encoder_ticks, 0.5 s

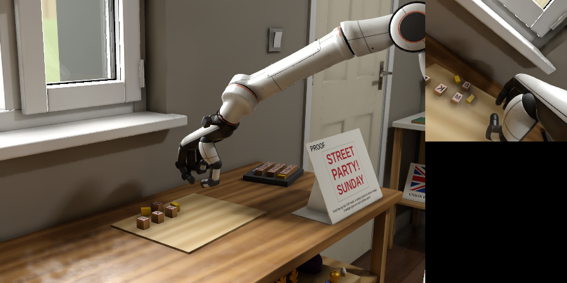R joints -2 27 92 -35 33 31, 765 0 811, -1 -1 -100, 95 -31 -1, 12, tips 25 43 155, 25 90 156, 9 62 105, -14 57 94, -30 55 84. Torso joints 349. Base. Camera 179 1162 1218, 42 -88 -21, -90 -43 1
2022,2354,3094,1653,2429,2401,12,25,43,155,25,90,156,9,62,105,-14,57,94,-30,55,84,349,0,0,2048

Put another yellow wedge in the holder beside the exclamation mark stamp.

1945,2433,3011,1551,2486,2549,13,25,43,155,25,90,156,8,62,105,-14,57,93,-30,55,84,349,0,0,2048
